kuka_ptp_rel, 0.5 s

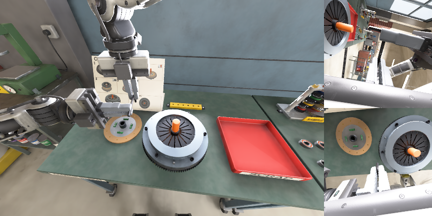R joints 134 -8 -120 80 -37 72 64, 387 88 282, 0 0 -100, 4 -100 0, 5. L joints 48 77 -64 128 -8 39 -10, 325 95 280, 3 -100 0, 1 0 100, 6. Torso joints 465. Base. Head 0 45. Camera 121 0 490, 71 0 -71, 0 -100 0

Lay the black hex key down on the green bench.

R: PTP_REL {A1 0.04, A2 0.00, A3 0.03, A4 -0.08, A5 0.02, A6 -0.07, A7 0.14}
R: GRIP(29.6)
L: PTP_REL {A1 0.15, A2 -0.13, A3 -0.12, A4 -0.04, A5 -0.26, A6 0.07, A7 0.36}
L: GRIP(0.0)
